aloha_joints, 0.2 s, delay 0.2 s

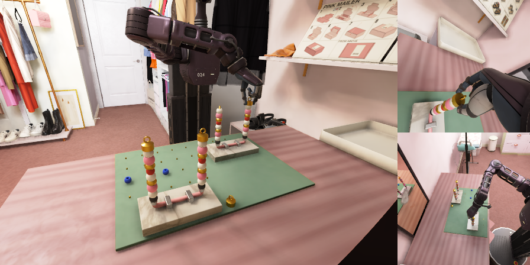R joints 109 36 -108 116 78 -46 37, 470 0 197, 1 0 -100, 65 76 0, 7, tips 4 25 105, 22 51 106, 6 38 63, -8 35 56, -17 33 50. Torso joints 660. Base. Camera 992 -435 370, -83 38 -41, 41 91 1
[1.895, 0.630, -1.888, 2.017, 1.368, -0.796, 0.651, 0.08, 0.004, 0.025, 0.105, 0.022, 0.051, 0.106, 0.006, 0.038, 0.063, -0.008, 0.035, 0.056, -0.017, 0.033, 0.050, 0.660, 0.000, 0.000, 0.000]

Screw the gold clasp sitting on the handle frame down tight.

[1.895, 0.631, -1.888, 2.018, 1.367, -0.797, 0.653, 0.00, 0.016, 0.032, 0.102, 0.015, 0.043, 0.103, 0.006, 0.038, 0.062, -0.008, 0.035, 0.056, -0.017, 0.033, 0.050, 0.660, 0.000, 0.000, 0.000]
